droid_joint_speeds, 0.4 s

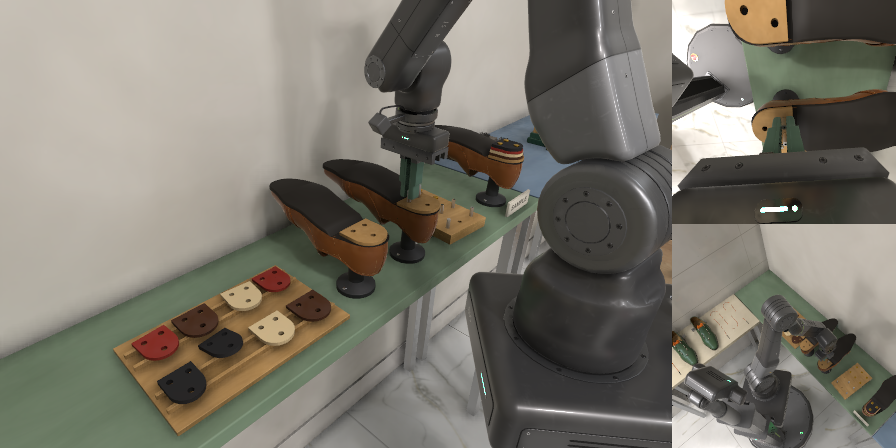R joints 46 30 112 0 38 -97, 261 -303 148, 0 0 -100, 78 -63 0, 7. Torso joints 508. Camera 305 464 519, 10 -86 -50, -99 -12 0

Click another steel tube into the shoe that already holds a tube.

[0.00, 0.00, 0.00, 0.01, 0.00, -0.01, 0.82, 0.000]
